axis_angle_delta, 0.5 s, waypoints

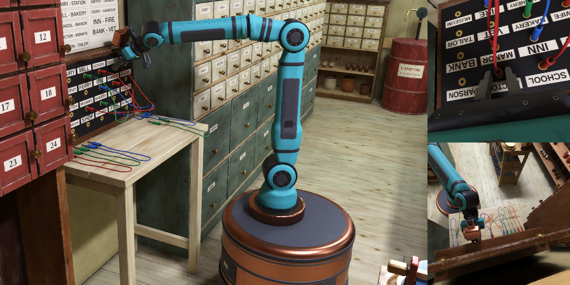R 731 228 274, 76 -2 -65, 2 100 0, 27. Camera -356 1794 678, 35 -86 -36, -92 -39 4

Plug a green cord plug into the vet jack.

position: -6.0 -0.6 2.1; rotation: -0.24 -0.90 0.35 0.2
